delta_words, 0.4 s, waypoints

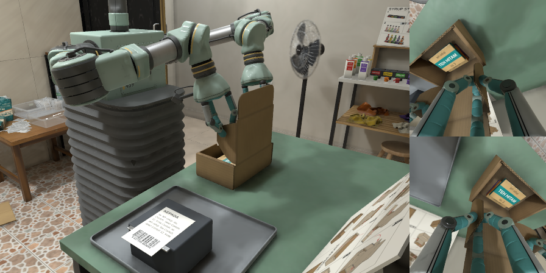R 52 295 768, 33 94 -10, 57 -11 82, 0, tips 0 -9 147, 6 5 145, -6 5 146. L 172 296 912, 16 94 -30, 70 11 70, 0, tips 0 10 146, 5 -3 146, -5 -5 146. Base. Camera 454, 0 38 93, 100 -1 0

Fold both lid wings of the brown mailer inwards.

R right 17 away 14 tipnear 1 cw 27 tipright 2 open 6t500517491i484489487m518489486 L left 10 near 20 tipnear 2 ccw 27 tipright 1 open 8t500483490i481510486m518512486 B500501500
